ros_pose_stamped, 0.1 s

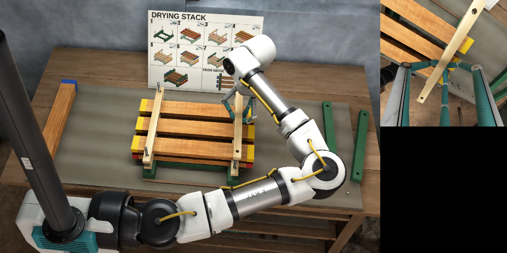R 519 -386 184, 0 8 -100, 0 -100 -8, 19, tips 0 -22 200, 8 10 197, -7 10 198. Base. Camera -348 -327 1302, 59 7 -81, 10 -99 -1
pose: {position: {x: 0.5189, y: -0.3863, z: 0.1841}, orientation: {x: -0.999, y: 0.000, z: 0.000, w: 0.038}}
gripper: {position: 0.0185}
thumb: {thumb_x: 0.0000, thumb_y: -0.0221, thumb_z: 0.1997}
index: {index_x: 0.0082, index_y: 0.0098, index_z: 0.1974}
middle: {middle_x: -0.0071, middle_y: 0.0099, middle_z: 0.1976}
base: {forward: 0.0000, left: 0.0000, turn_left: 0.000}

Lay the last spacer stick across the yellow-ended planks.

pose: {position: {x: 0.5186, y: -0.3858, z: 0.1776}, orientation: {x: -0.999, y: 0.000, z: 0.000, w: 0.039}}
gripper: {position: 0.0035}
thumb: {thumb_x: 0.0000, thumb_y: -0.0078, thumb_z: 0.1957}
index: {index_x: 0.0031, index_y: 0.0023, index_z: 0.1950}
middle: {middle_x: -0.0015, middle_y: 0.0012, middle_z: 0.1946}
